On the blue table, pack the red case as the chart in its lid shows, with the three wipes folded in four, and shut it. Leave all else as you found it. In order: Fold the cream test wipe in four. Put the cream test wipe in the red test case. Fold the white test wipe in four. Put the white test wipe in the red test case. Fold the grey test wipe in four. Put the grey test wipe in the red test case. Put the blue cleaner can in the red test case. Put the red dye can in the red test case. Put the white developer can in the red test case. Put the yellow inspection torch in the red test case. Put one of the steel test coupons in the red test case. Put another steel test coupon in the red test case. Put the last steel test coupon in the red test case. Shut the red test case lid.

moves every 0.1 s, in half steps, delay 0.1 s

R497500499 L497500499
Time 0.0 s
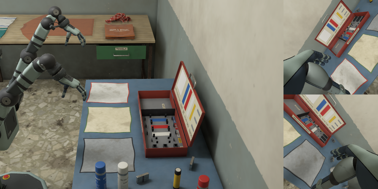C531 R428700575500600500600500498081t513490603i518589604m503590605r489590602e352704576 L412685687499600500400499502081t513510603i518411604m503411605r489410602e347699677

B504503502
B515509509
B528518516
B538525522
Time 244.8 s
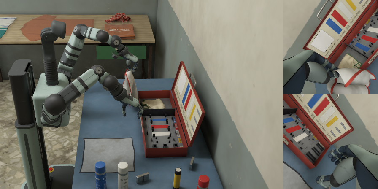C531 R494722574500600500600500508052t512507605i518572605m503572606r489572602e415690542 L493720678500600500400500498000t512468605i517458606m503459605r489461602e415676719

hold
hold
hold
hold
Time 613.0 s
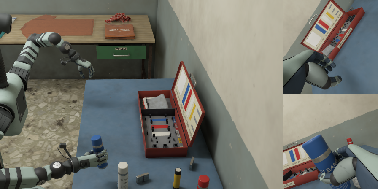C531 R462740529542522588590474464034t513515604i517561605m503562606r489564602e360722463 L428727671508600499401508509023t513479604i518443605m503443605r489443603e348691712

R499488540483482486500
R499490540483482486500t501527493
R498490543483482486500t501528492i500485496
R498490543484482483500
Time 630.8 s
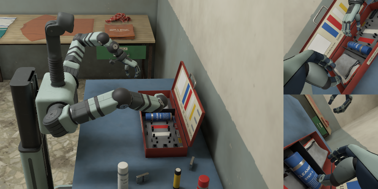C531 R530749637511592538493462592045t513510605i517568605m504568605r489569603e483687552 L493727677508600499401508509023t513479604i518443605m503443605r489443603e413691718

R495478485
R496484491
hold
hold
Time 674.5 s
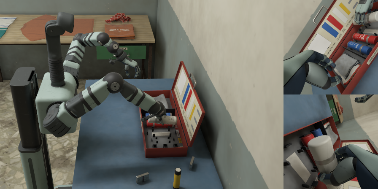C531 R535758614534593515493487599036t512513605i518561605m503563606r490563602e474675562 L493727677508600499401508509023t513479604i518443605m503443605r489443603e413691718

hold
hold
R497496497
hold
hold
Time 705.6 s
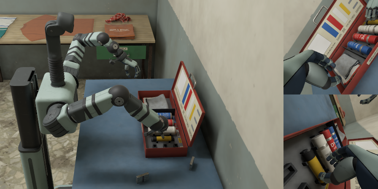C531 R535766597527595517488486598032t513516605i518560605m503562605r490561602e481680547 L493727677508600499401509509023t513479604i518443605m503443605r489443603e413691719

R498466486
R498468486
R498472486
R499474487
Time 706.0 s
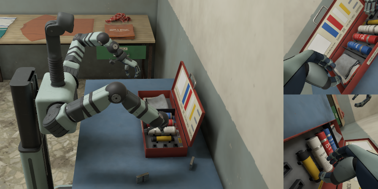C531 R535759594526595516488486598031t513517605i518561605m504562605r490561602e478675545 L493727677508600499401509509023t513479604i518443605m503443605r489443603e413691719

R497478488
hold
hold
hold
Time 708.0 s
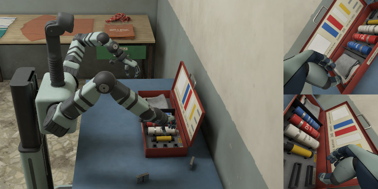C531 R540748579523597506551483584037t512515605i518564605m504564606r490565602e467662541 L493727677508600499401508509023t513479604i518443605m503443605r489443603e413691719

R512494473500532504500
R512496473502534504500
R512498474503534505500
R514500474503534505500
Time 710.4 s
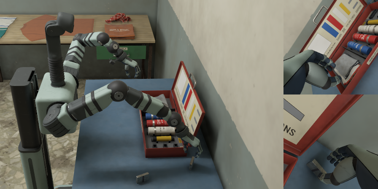C531 R568761554500600499595500469037t513515605i518564605m504564606r490565602e479679554 L493727677508600499401509509023t513479604i518443605m503443605r489443603e413691719

hold
hold
hold
R497506499
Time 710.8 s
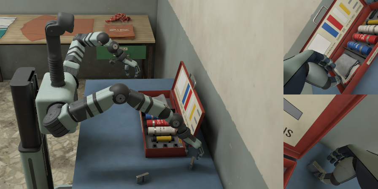C531 R569763554500600499595500468037t513515605i518564605m504564606r490565602e481683554 L493727677509600499401509509023t513479604i518443605m503443605r489443603e413691719

R499514498
R499518498
R498520496
R498522496502502499500
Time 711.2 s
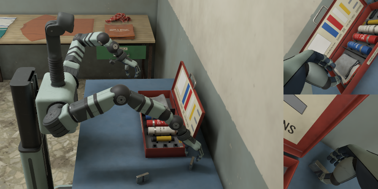C531 R569766554500600499595500468037t513515605i518564605m504564606r490565602e482684554 L493727677508600499401508509023t513479604i518443605m503443605r489443603e413691719

R497524497
R497522499
R499520498
R499518498
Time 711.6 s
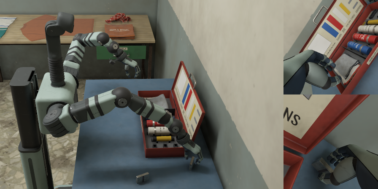C531 R569771554500600500594500467037t513515605i518564605m504564606r490565602e483687554 L493727677508600499401508509023t513479604i518443605m503443605r489443603e413691719

R497516497
hold
R497502497
hold
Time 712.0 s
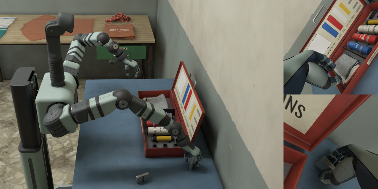C531 R569774554500600500594500467037t513515605i518564605m504564606r490565602e484690554 L493727677508600499401509509023t513479604i518443605m503443605r489443603e413691719

hold
Rt500504500i500497500m500496500r500497500
Rt500506500i500495500m500495500r500495500
Rm500495500
Rt500505500i500495500m500494500r500495500
Rt500504500i500495500m500494500r500495500
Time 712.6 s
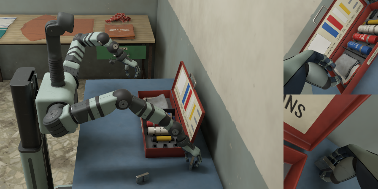C531 R569774554500600500594500467027t513520605i518559605m504560606r490560602e484690554 L493727677508600499401509509023t513479604i518443605m503443605r489443603e413691719

Rt500504500m500494500r500495500
Rt500505500i500495500m500494500r500495500
Ri500495500m500494500r500495500
Rt500505500i500495500m500494500r500495500
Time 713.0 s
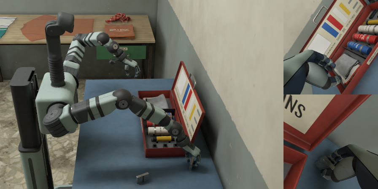C531 R569774554500600500594500467016t513525605i518554605m504553606r490554602e484690554 L493727677508600499401508509023t513479604i518443605m503443605r489443603e413691719

Rt500505500i500495500m500499499r500495500
Rt500505500i500495500m500501499r500495500
Rt500500499i500495500r500495500
Rt501509497i500495498m500495499r500499499
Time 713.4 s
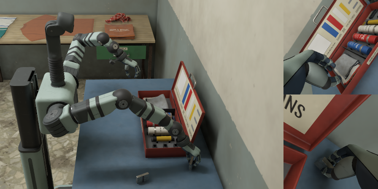C531 R569774554500600500594500467010t513528605i518550606m504551605r490549602e484690554 L493727677508600499401508509023t513479604i518443605m503443605r489443603e413691719

Rt502519493i499491496m500492498r500497499
Rt503528488i499488494m500491497r500497499
Rt503525489i499487494r500497499
Ri499486494m500492497r500497499
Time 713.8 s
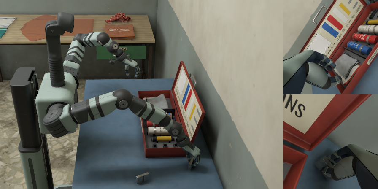C531 R569774554500600500594500467006t513530604i517549605m503549605r489548602e484690554 L493727677508600499401508509023t513479604i518443605m503443605r489443603e413691719

Rt502524490i499485494r501496499
hold
hold
hold
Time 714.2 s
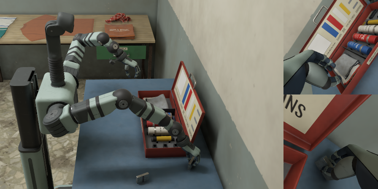C531 R569774554500600500594500467006t514530604i516550605m503548605r490547602e484690554 L493727677508600499401508509023t513479604i518443605m503443605r489443603e413691719

hold
Rt500523489i500484493m501492496
hold
hold
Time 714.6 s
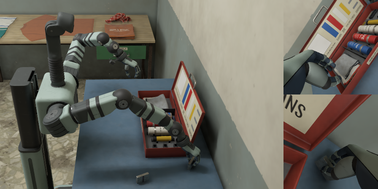C531 R569774554500600500594500467006t514530604i516550605m503548605r490546602e484690554 L493727677508600499401508509023t513479604i518443605m503443605r489443603e413691719

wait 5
Rt499523490r500498499
hold
hold
R497486499
R497474499
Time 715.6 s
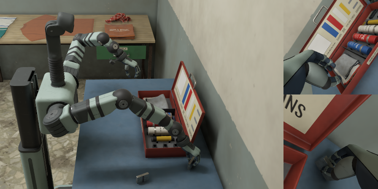C531 R569774554500600500594500467006t514530604i516549605m503548605r490546602e484690554 L493727677508600499401508509023t513479604i518443605m503443605r489443603e413691719

R497468497
R495466498t498523490m501492496
R493466499501494497500
R490464498501490497500
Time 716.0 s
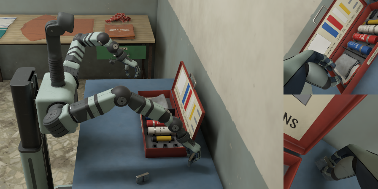C531 R569768554500600500595500468006t513530604i516549605m503548605r490546602e482686554 L493727677508600499401508509023t513479604i518443605m503443605r489443603e413691719

R480464500500486500500
R472462502500482500500
R467464504500480500500
R463470506501480502500
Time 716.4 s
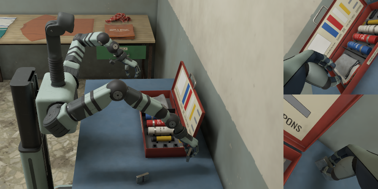C531 R564760555501600500598499479006t513530604i516549605m503548605r490546602e478677552 L493727677508600499401508509023t513479604i518443605m503443605r489443603e413691719

R467478511501478502500
R472486515500478500500
R473490523500478500500
R471492533500478500500
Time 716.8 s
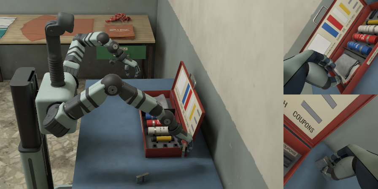C531 R558757558500600500600500496006t513530604i516549605m503548605r490546602e474670550 L493727677508600499401508509023t513479604i518443605m503443605r489443603e413691719

R473494541502480499500
R476494544502480499500
R482496542500480500500
R487496539500480500500
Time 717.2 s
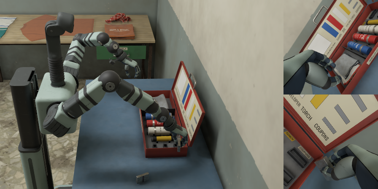C531 R553756567501600500599499512006t513530604i516549605m503548605r490546602e471667551 L493727677508600499401508509023t513479604i518443605m503443605r489443603e413691719

R492500535500486500500
R494506529500492500500
R495514527500494500500t497523490r500498499
R498520525502496499500
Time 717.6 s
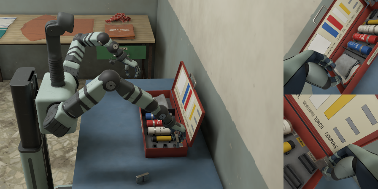C531 R551757575500600500598500521006t513530604i516549605m503548605r490546602e471667554 L493727677508600499401508509023t513479604i518443605m503443605r489443603e413691719

R501524522502496499500
R501524517500496500500
R500526515
R502524514500498500500
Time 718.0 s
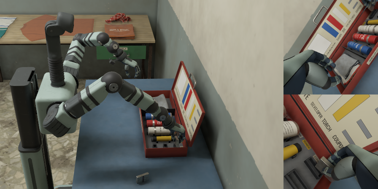C531 R552762580500600500597500524006t511529604i516549605m503547605r490546602e473671556 L493727677509600499401509509023t513479604i518443605m503443605r489443603e413691718

R502516508
hold
Rt501524489i501486494
hold
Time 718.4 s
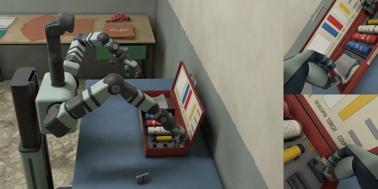C531 R552766582500600500597500525006t510529604i516548605m503548605r490547602e475673558 L493727677508600499401508509023t513479604i518443605m503443605r489443603e413691718

R497496497
Rt501524490i500487495
R499498498503500501500
R499498498505502502500
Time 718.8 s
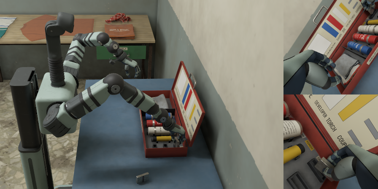C531 R552765582500600500597500525006t510529604i517548605m503548605r489547602e475673558 L493727677508600499401509509023t513479604i518443605m503443605r489443603e413691719

R499500498507502501500
R501502497509504500500
R500502496512506501500t502524490i500488495
R500502496512506501500
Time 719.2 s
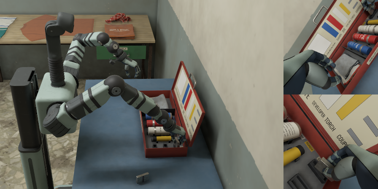C531 R553766582499600506597499523006t510529604i517548605m503548605r489547602e476674556 L493727677508600499401508509023t513479604i518443605m503443605r489443603e413691719

R501502497512504501500
R501502497512504503500
R501502497512506503500t503524489m501491495
R501502497512506501500
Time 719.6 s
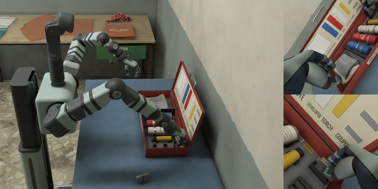C531 R553767582497599516598500519007t510529604i517548605m503548605r489547602e477675552 L493727677508600499401508509023t513479604i518443605m503443605r489443603e413691719

R501502497512504501500
R499502498510504502500
R499500498
hold
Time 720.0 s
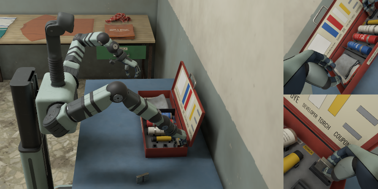C531 R554768582497597523599500515006t511529604i517548605m504547605r490547602e479677548 L493727677508600499401508509023t513479604i518443605m503443605r489443603e413691719

R498496496502500499500
hold
hold
R497500499
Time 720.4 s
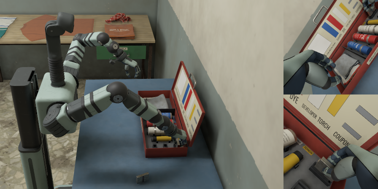C531 R554768582497597524599499515006t511529604i517548605m504547605r490547602e479677548 L493727677508600499401508509023t513479604i518443605m503443605r489443603e413691719

R497502499t503524490
R497502499
R498502496
R498504496
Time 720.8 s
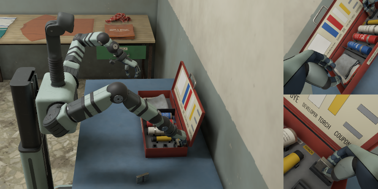C531 R554769582497597524599499515006t512529604i517548605m504547605r490547602e479678548 L493727677508600499401508509023t513479604i518443605m503443605r489443603e413691719

R498506496
R497506499
R497506499
R497498499
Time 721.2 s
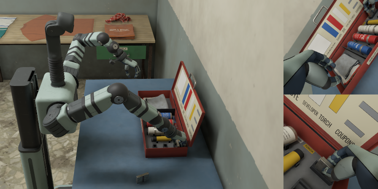C531 R554771582497597524599499515006t512529604i517548605m504547605r490547602e480679548 L493727677508600499401509509023t513479604i518443605m503443605r489443603e413691719

R499494498
hold
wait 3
R498500496
R498502496
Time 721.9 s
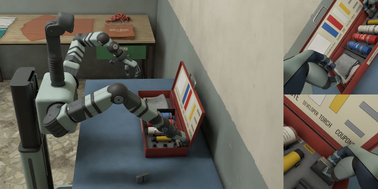C531 R554771582497597524599499515006t512529604i517548605m504547605r490547602e480678548 L493727677508600499401508509023t513479604i518443605m503443605r489443603e413691719

hold
hold
Rt504524490r500498499
hold
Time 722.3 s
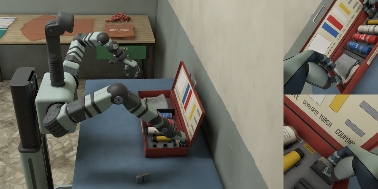C531 R554771582497597524599499515006t512529604i517548605m504547605r490547602e480679548 L493727677509600499401509509023t513479604i518443605m503443605r489443603e413691719

hold
R499498498500500500500
R497498499499500498500
R497498497500500496500
R495498498502500495500
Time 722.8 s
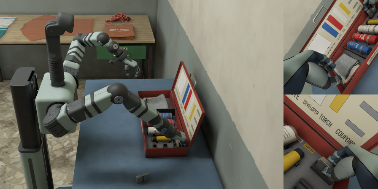C531 R554771582499597524599498515006t513529604i517548605m504547605r489546602e480679548 L493727677508600499401508509023t513479604i518443605m503443605r489443603e413691718

R495498498501500493500
R495498498501500493500
R495496498500500491500
R495496498500500491500
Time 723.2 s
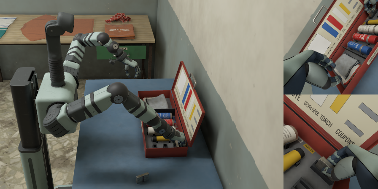C531 R553771582504597524599492515006t513529604i517548605m504547605r489546602e479678548 L493727677508600499401508509023t513479604i518443605m503443605r489443603e413691719

R495498498501500493500
R497498499500500496500
R497500499501500497500
R497502499
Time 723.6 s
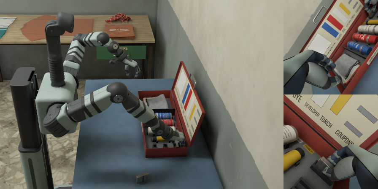C531 R553771582508597524598488516006t513529604i517548605m504547605r489546602e479678548 L493727677508600499401509509023t513479604i518443605m503443605r489443603e413691719

R498502496
R499504498
R499504498
R499504498
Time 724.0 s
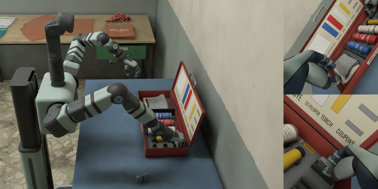C531 R553773582508597525598487516006t513529604i517548605m504547605r489547602e480678548 L493727677508600499401509509023t513479604i518443605m503443605r489443603e413691719

R499504498
R499504498
R499506498
R499508498
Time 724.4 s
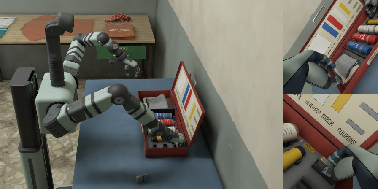C531 R553773582509596525598487516006t513529604i517548605m504547605r489546602e480679548 L493727677509600499401509509023t513479604i518443605m503443605r489443603e413691719

R497498497
hold
R499498498
hold
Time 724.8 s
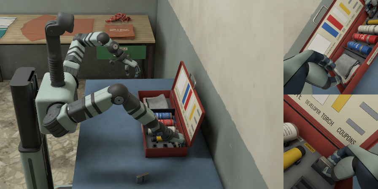C531 R553773582508597525598487516006t513529604i517548605m504547605r489547602e480679548 L493727677508600499401508509023t513479604i518443605m503443605r489443603e413691718

hold
hold
R497500499t501512496i500494498m500495498r500499500
R495498498t501500500i500499500m500499500r500499500
Rt500499500i500501500m500501500r500501500
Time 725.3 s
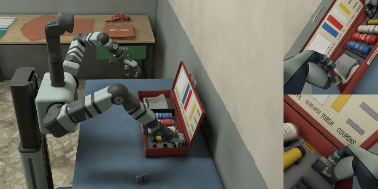C531 R553773582509596525598487516007t513529604i517549605m504548605r489547602e480679548 L493727677508600499401508509023t513479604i518443605m503443605r489443603e413691719

hold
Rt500500499i500501499m500501499r500502500
Rt500499500i500501500
Rt500496500i500504500m500504500r500504500
Ri500504500m500504500
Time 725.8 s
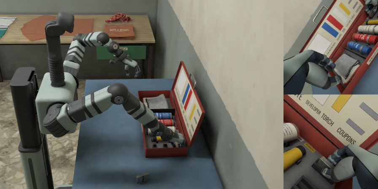C531 R553773582509596525598487516011t513526604i517551605m504550605r489549602e480679548 L493727677508600499401508509023t513479604i518443605m503443605r489443603e413691719

hold
Ri500501500m500501500
R499498498t500501500m500501500r500503500
R499490498t500501500
R497482499
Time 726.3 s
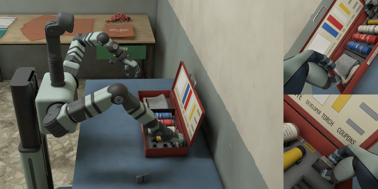C531 R553773582509597525598487515018t513523604i517555605m504553605r489552602e480679548 L493727677508600499401509509023t513479604i518443605m503443605r489443603e413691719

R495476498
R495472498i501500500
R495468498
R494468496m499500500
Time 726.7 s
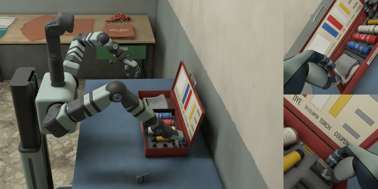C531 R552769582509597525598487516018t513524604i517554605m504554605r489555602e478676548 L493727677508600499401508509023t513479604i518443605m503443605r489443603e413691719

R491468495
R489466496
R488468497
R487470495
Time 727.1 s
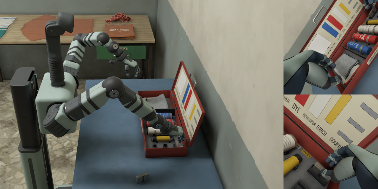C531 R551762582509596525598487515018t513524604i518554605m503554605r489555602e474670547 L493727677508600499401508509023t513479604i518443605m503443605r489443603e413691719

R486472493
R486476493
R488478492
R488480492
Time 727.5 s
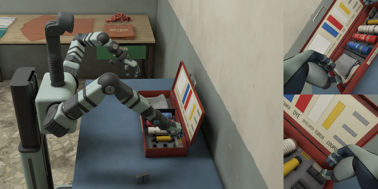C531 R548756581509596525598487515018t513524604i518554605m503554605r489555602e471666546 L493727677508600499401509509023t513479604i518443605m503443605r489443603e413691719

hold
hold
hold
hold
